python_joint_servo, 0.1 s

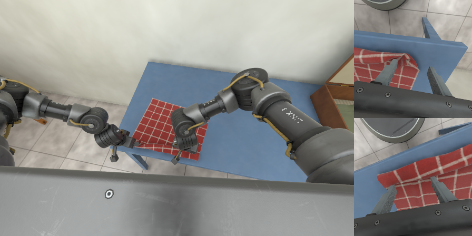R joints 71 -4 -120 102 -70 -31 34, 346 -26 45, 13 -3 -99, 27 96 0, 77. L joints 69 43 -123 120 -40 -47 -46, 368 261 45, 25 -7 -97, 27 96 0, 67. Torso joints 835. Base. Head 3 60. Camera 117 4 754, 50 3 -87, 5 -100 0
right.servo_j([1.231, -0.076, -2.098, 1.780, -1.228, -0.548, 0.596])
right.gripper.move(0.077)
left.servo_j([1.199, 0.759, -2.141, 2.094, -0.697, -0.822, -0.796])
left.gripper.move(0.067)
torso.move(0.835)
base.move(0.000, 0.000, 0.000)
head.move(0.051, 1.048)

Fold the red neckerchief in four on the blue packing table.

right.servo_j([1.252, -0.076, -2.090, 1.809, -1.243, -0.536, 0.624])
right.gripper.move(0.079)
left.servo_j([1.219, 0.763, -2.139, 2.121, -0.729, -0.823, -0.763])
left.gripper.move(0.068)
